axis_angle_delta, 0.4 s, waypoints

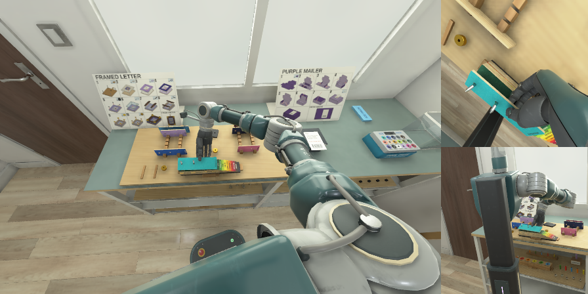R 472 -38 870, -88 32 -35, 40 11 -91, 1, tips 15 39 125, 21 57 125, 4 54 125, -13 51 121, -28 52 109. Base. Head -18 56. Camera 122 -25 1466, 53 -17 -83, -31 -95 0

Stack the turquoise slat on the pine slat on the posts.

position: 0.0 0.0 0.0; rotation: 0.14 0.99 -0.08 0.1; gripper: 0.8; thumb: 0.0 -0.3 0.0; index: 0.0 0.4 0.0; middle: 0.0 0.4 0.0; ring: 0.0 0.2 0.0; little: 0.0 0.5 0.0
base: 0.0 0.0 0.0
